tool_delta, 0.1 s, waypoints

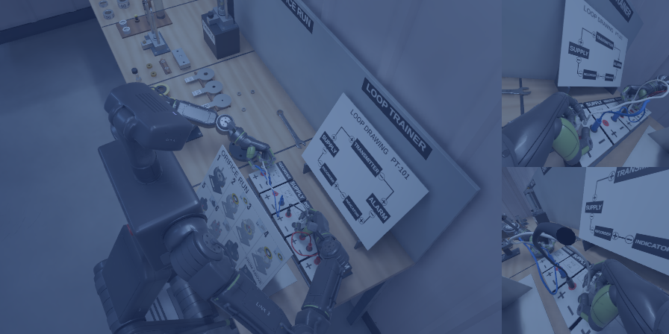R 150 1225 620, -65 67 36, 50 2 86, 2, tips 18 34 106, 22 57 108, 7 46 62, -10 44 56, -22 42 51. L 42 1221 824, 21 49 -85, -98 7 -20, 1, tips 16 -34 107, 19 -57 107, 7 -45 62, -10 -43 56, -22 -42 51. Base. Camera 1294, 0 82 57, 100 1 0

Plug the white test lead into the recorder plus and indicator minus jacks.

R499501504500500500498t502512494i499488491m500500500r500500499l500500499 L500499500500500500499t503475483i505522481m500500500r500500500l500500500 B500499500
